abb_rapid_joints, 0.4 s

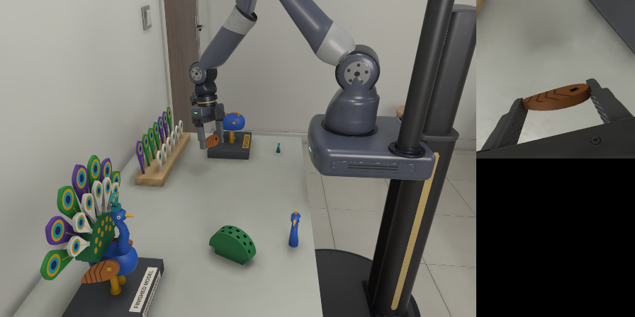R joints 11 54 89 14 48 9, 479 -42 868, -13 21 -97, -53 -84 -11, 76. Torso joints 576. Base. Camera 297 1065 1392, 8 -88 -46, -100 -9 0
MoveAbsJ [11.3,53.8,89.0,14.2,47.7,9.5], vmax, fine, tool0;
g_MoveTo 76.0;
Set_torso [576.3];
Set_base [0.0,0.0,0.0];

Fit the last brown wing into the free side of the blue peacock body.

MoveAbsJ [17.5,53.8,86.5,11.8,56.0,33.5], vmax, fine, tool0;
g_MoveTo 67.3;
Set_base [0.2,0.1,0.0];
